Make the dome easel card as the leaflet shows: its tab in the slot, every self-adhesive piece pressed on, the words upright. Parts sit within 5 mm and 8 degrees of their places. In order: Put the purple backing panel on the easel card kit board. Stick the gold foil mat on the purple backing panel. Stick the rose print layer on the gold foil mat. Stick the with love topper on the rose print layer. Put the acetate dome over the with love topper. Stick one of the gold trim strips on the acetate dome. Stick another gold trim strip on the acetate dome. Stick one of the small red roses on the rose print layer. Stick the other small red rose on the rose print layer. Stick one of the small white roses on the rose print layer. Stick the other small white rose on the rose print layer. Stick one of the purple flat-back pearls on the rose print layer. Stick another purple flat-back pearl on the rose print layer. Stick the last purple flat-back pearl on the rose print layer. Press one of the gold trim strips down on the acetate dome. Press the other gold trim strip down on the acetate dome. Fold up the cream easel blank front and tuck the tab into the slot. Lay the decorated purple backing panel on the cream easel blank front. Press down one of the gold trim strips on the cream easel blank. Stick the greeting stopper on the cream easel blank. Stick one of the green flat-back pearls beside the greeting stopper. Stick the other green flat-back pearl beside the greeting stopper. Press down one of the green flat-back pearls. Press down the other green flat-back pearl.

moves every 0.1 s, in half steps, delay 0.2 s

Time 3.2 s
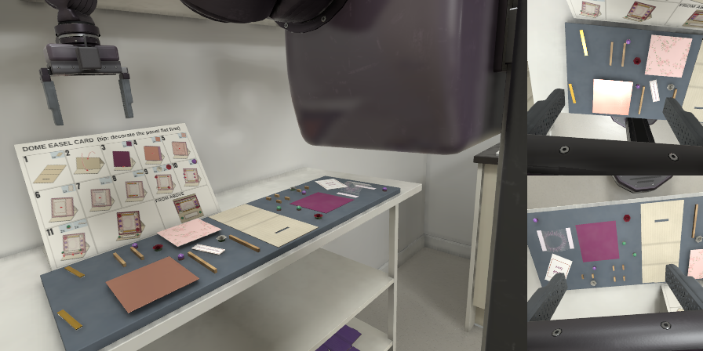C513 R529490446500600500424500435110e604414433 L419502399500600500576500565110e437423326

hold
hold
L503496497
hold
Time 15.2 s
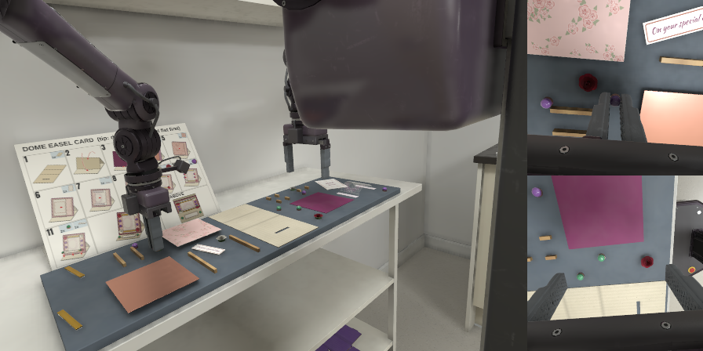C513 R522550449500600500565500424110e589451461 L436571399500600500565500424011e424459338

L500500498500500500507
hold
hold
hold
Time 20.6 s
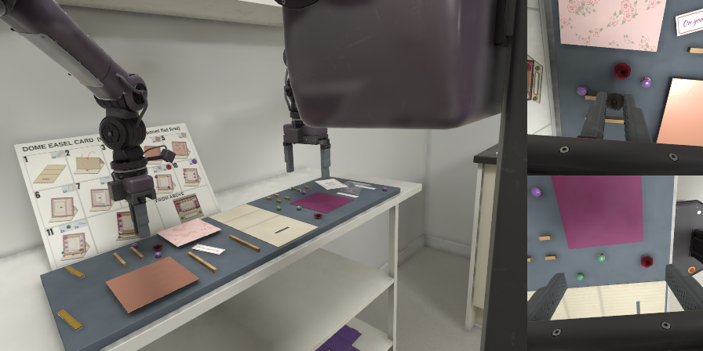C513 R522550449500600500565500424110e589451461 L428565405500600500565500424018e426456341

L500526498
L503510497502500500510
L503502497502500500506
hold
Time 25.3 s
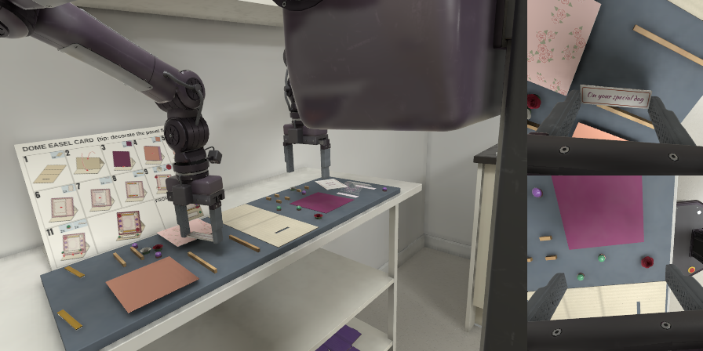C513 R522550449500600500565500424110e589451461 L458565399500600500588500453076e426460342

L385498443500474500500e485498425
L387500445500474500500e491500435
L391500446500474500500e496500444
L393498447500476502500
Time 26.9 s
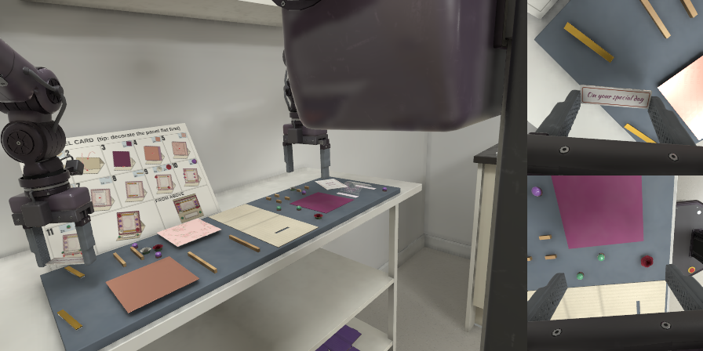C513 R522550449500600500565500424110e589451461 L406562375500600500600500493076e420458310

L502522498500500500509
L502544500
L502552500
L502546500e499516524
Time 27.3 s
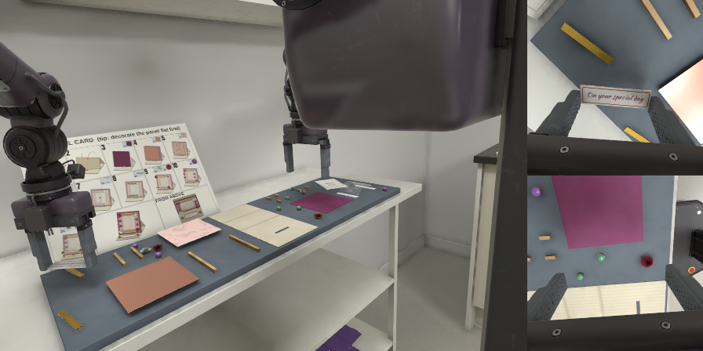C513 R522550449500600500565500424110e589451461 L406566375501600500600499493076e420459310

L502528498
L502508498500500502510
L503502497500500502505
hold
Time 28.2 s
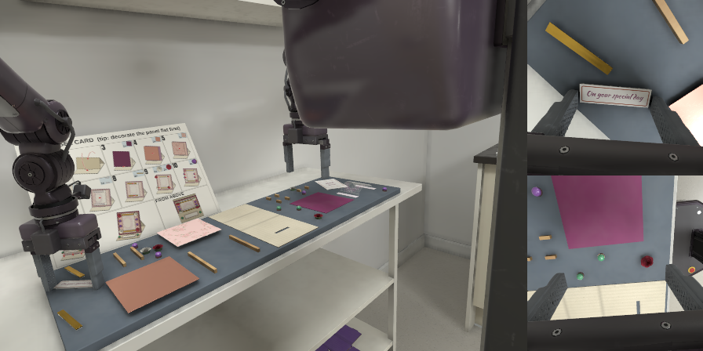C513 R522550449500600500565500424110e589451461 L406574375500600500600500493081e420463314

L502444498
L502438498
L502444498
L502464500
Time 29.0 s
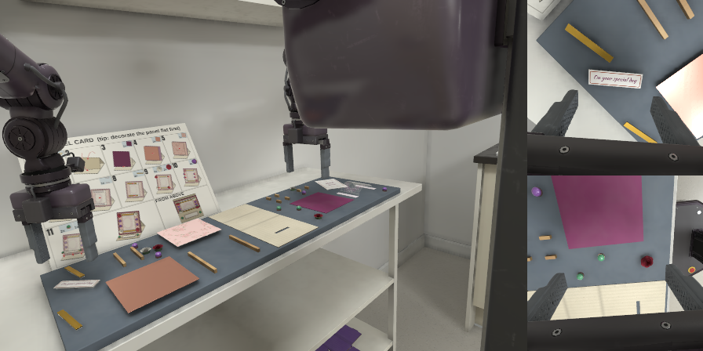C513 R522550449500600500565500424110e589451461 L406561375500600500600500493081e420458310

B500496500
B500484500
L504496501500500500500 B499469500
L511494506 B499459499
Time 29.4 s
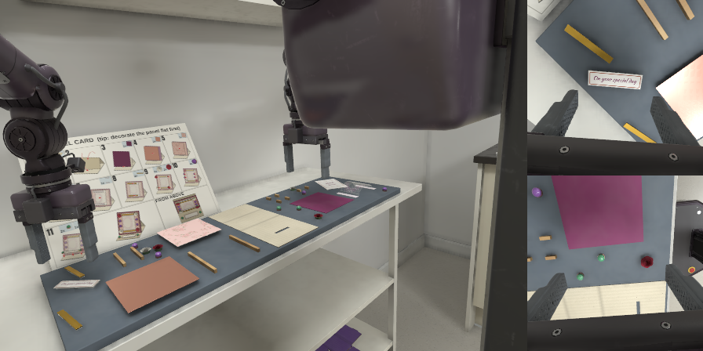C513 R522550449500600500565500424110e589451461 L407561375500600500600500493081e421458310

B499456499
B500461499
B500474500
hold
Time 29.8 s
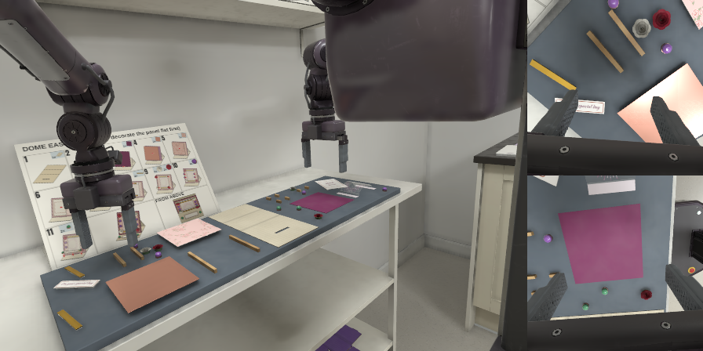C513 R538550462500600500565500424110e603451471 L422560388500600500600500492081e433458321

hold
hold
hold
hold
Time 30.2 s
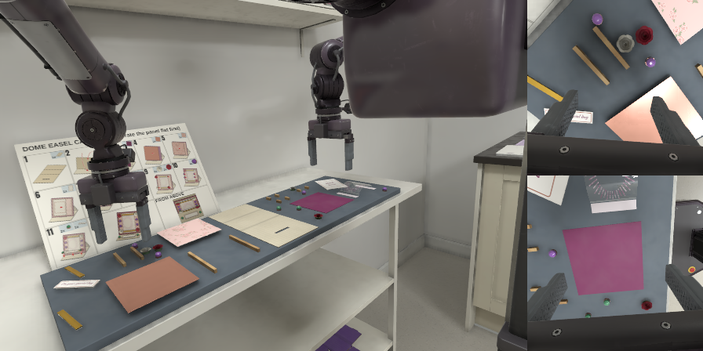C513 R539550463500600500565500424110e606451476 L424561390500600500600500493081e438458325

hold
hold
hold
hold
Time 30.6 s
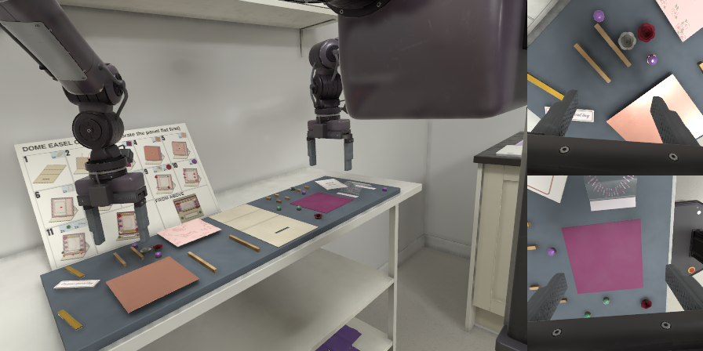C513 R540550464500600500565500424110e607451475 L424561390500600500600500492081e438458325

hold
R488506510500468500460
R476516526500436500460
R469522532500422500460
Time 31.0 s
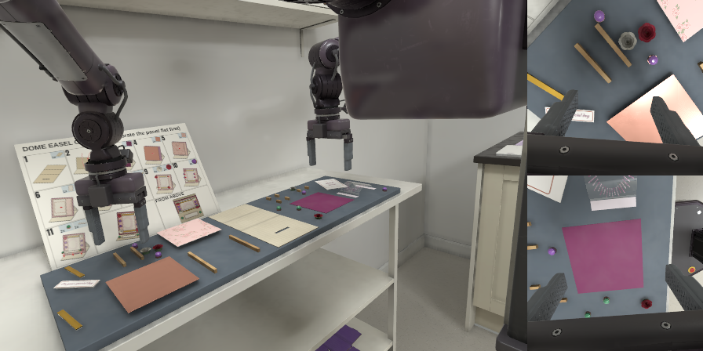C513 R539550464500600500568500427110e607451475 L424561390500600500600500493081e438458325

R464522533502416500460e449492499
R464522533502412500467e447488497
R463520531502410500500
R465520531502410500500
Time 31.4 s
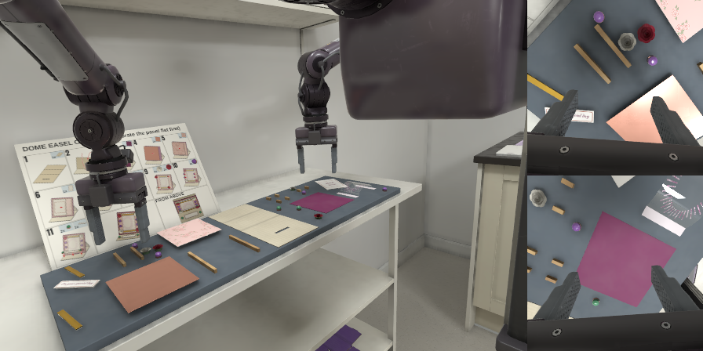C513 R531555471500600500598500479072e598451476 L424561390500600500600500493081e438458325

R466522534502414500500e455516499
R467520532502418500500e460516498
R472518527500428500500e462514496
R485510515500458500500e478512497
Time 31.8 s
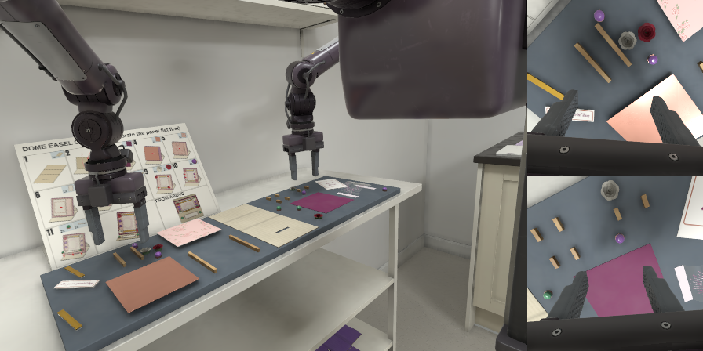C513 R523560479500600501589499545060e588451475 L424561390500600500600500493081e438458325

hold
R502498498502498502500
hold
R504498499500500500500
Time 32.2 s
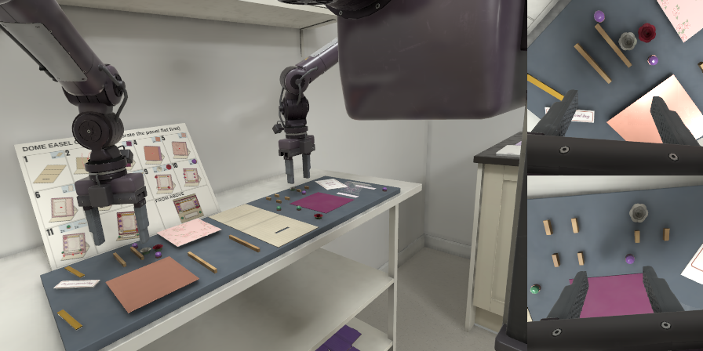C513 R519562481500600501574499567060e584453475 L424561390500600500600500493081e438458325

R504502499 L502498500
R507520495
R509538494
R512546492
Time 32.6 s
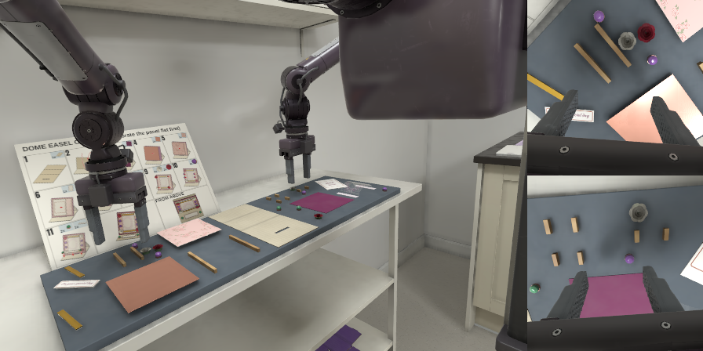C513 R520563481499600501574500567060e584453475 L424561390500600500600500493081e438458325

R511546494
R509538496
R504524499
R502510498
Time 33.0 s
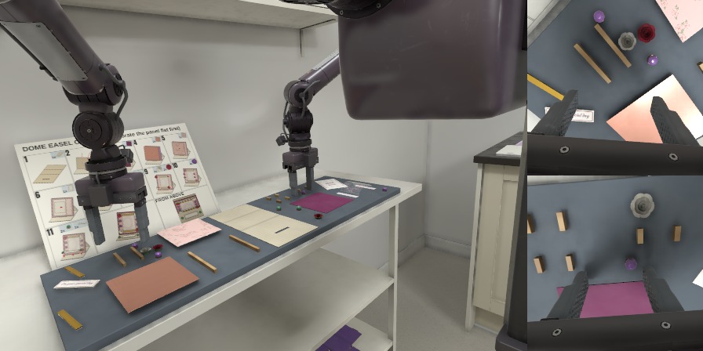C513 R522573480500600501574499567060e583458475 L424561390500600500600500493081e438458325

hold
hold
hold
R504502499
R507502495
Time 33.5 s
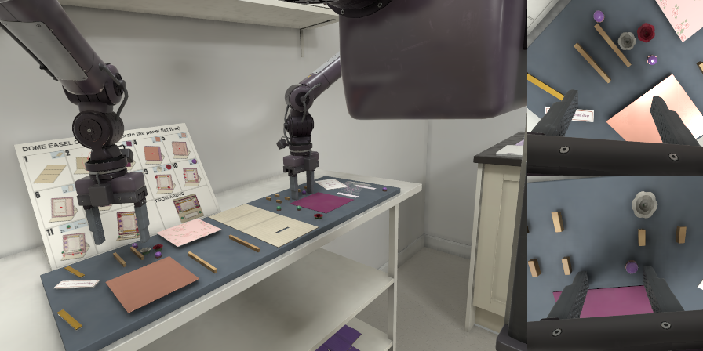C513 R522575480499600501574500567060e582460475 L424561390500600500600500493081e438458325

R517500485500502500500
R528500473500504500500
R536500465
R539502461e528518504
R539502459e536524506
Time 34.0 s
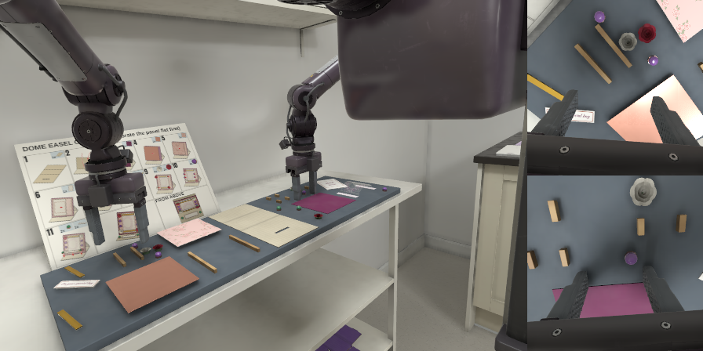C513 R524575477499600501575500566060e585460476 L424561390500600500600500493081e438458325

R539502459e528516502
R537500461e522508503
R537500461e520504500
R535502460
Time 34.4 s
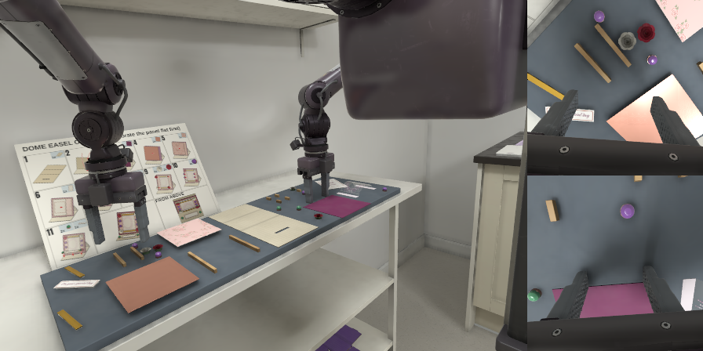C513 R532575469499600501575500566060e594462477 L424560390500600500600500493081e438458325

R530500465
R516494483
R502484502
R494472507
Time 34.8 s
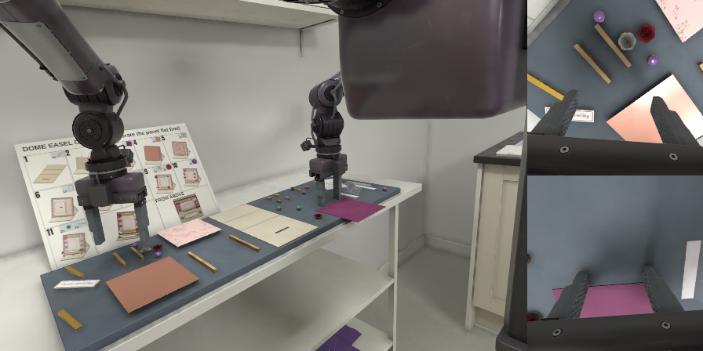C513 R539575461499600501575500566060e599463477 L424561390500600500600500493081e438458325

R497466503
R500474502
hold
hold
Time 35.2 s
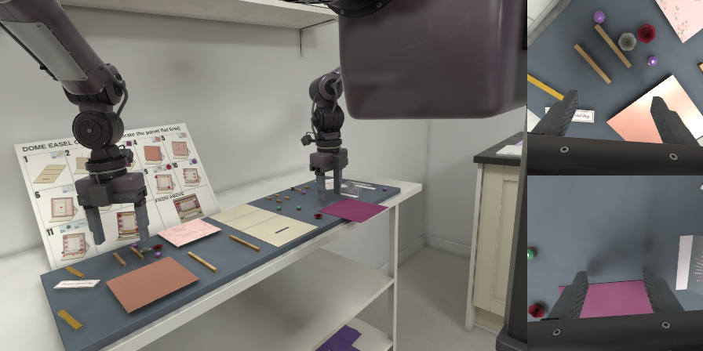C513 R538570461499600501575500566060e600460477 L424561390500600500600500493081e438458325

hold
hold
hold
hold
R502500500
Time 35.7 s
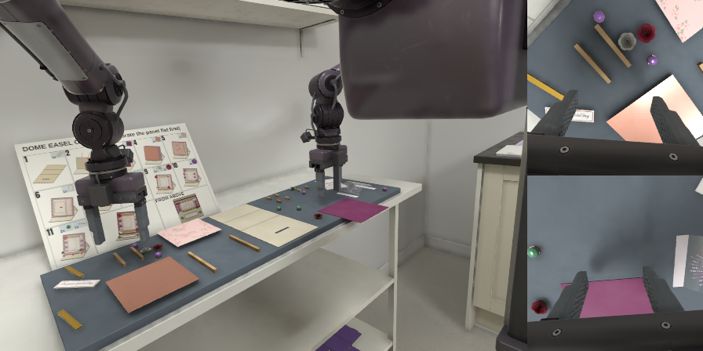C513 R538568461499600501575500566060e601460477 L424561390500600500600500493081e438458325

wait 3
R509476498500508500500 L535500507500506500460
R518458494500518500470 L570500519500514500460
R535468489500542500500 L595498526500518500460
R552486485498564500500e544502495 L608498529500520500500
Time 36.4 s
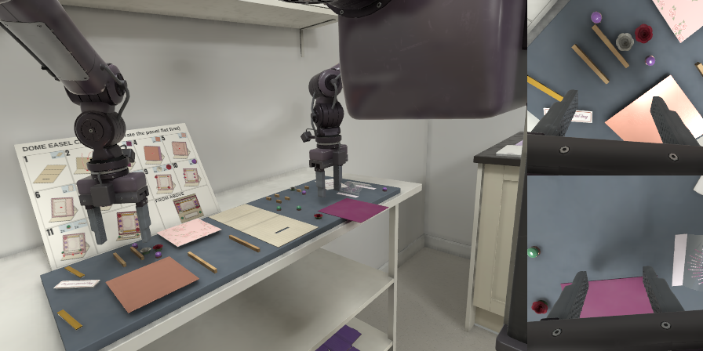C513 R539567461499600501577500564060e602459477 L427561391500600500600500491081e438458325

R561496482498576500500e555508493 L614500530500520500500e502498549
R561500480498580500500e557510490 L614500532502520500460e504498558
R562500478498582500500e560510486 L612500532502522498500e507504563
R562500478498584500500e561510482 L612500530500522498500e510506570
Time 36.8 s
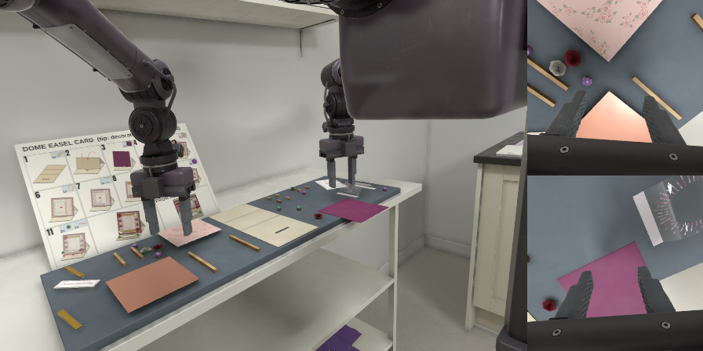C513 R549562458500600501597500525042e613459475 L449561397500600500597500476056e438458332

R562500478498582500500 L610502530500522500500e516508579
R561500480500580500500 L612502530500522500500e523506587
R557498481500576500500 L612500530500522498500
R549498482498566500500 L612500532500522498500
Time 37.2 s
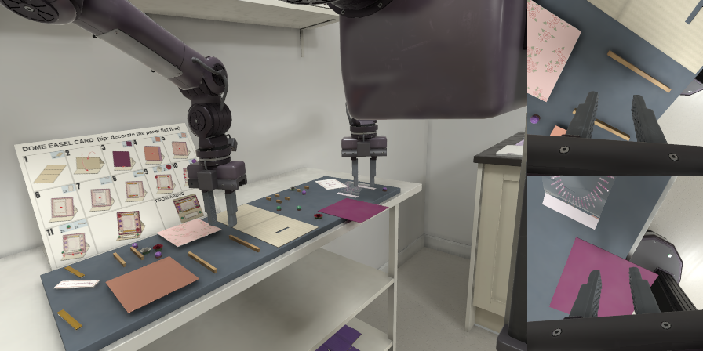C513 R562562454499600499593500462030e628462471 L474562405500600501592500460030e440459348

R529500488498538500500 L610502530500520500500
L610500530502520500500e557510590
L608500529502522498500e564506585
L606500529500522498500
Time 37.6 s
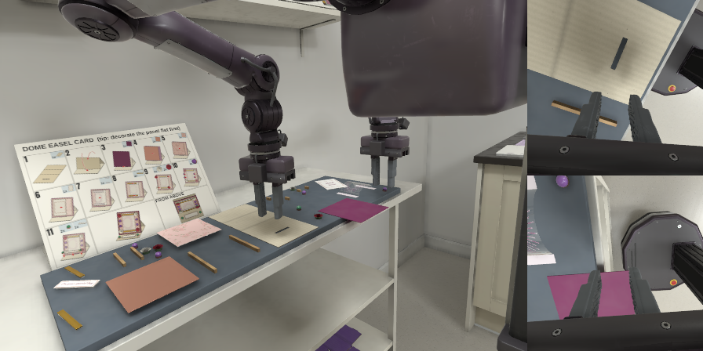C513 R573562451499600499566500425030e640463464 L500562412500600500584500445030e449462368

R499498496 L608500529500520498500
L609500527502520500500
L595500522502518500500
L576500518500516498500
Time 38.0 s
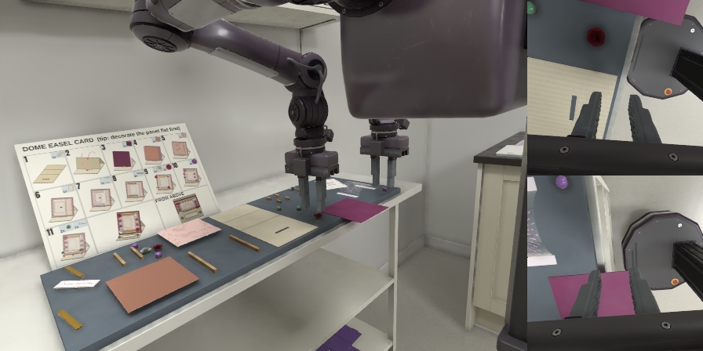C513 R572562451499600499566500425030e639464464 L524562419501600501574500432030e464464386

L541498511
hold
hold
L499500496
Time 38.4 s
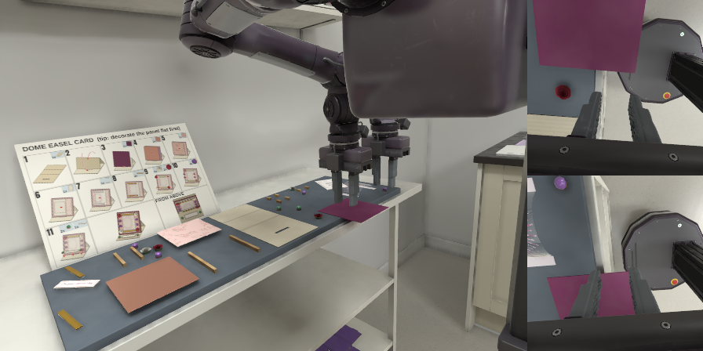C513 R573562451499600499566500425030e639464465 L541562423501600501566500425030e478466394

hold
hold
R503498497
hold
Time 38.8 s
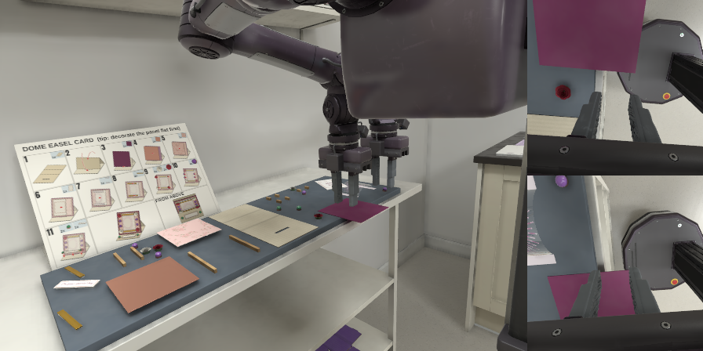C513 R572562451499600499566500425030e639464465 L541562423502600501566500425030e477466394

hold
hold
hold
hold
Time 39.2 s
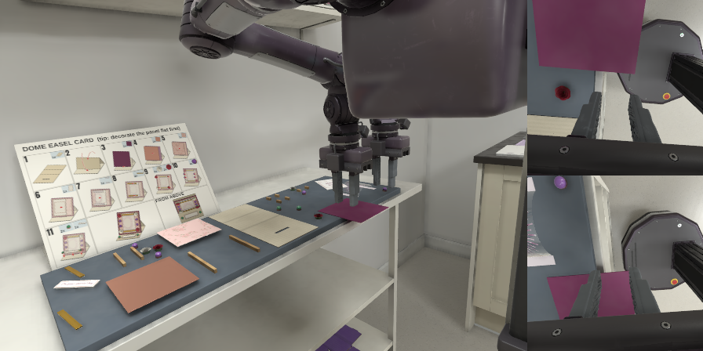C513 R573562451499600499566500425030e639464464 L541562423501600501566500425030e477466394

R499518496 L502520498
R499540494 L504540499e517518508
R497550493 L506548501
R497548495 L504548501
